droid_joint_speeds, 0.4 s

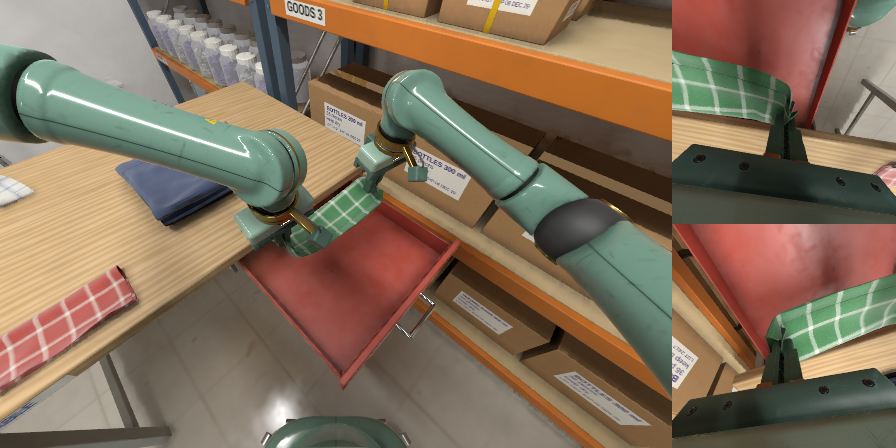R joints 78 18 -56 83 102 -119 55, 600 -76 862, 13 18 -97, -62 78 6, 3. L joints 120 24 -115 119 109 -88 160, 460 101 860, 20 11 -97, -64 77 -4, 3. Torso joints 222. Base. Head 0 52. Camera 193 0 1248, 61 0 -79, 0 -100 0

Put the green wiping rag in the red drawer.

[-0.06, -0.15, 0.10, -0.33, -0.24, 0.22, -0.66, 1.00, -0.04, -0.19, -0.10, -0.09, -0.06, 0.01, 0.41, 0.97, 0.000, 0.000, 0.000, 0.000, 0.00, 0.00]
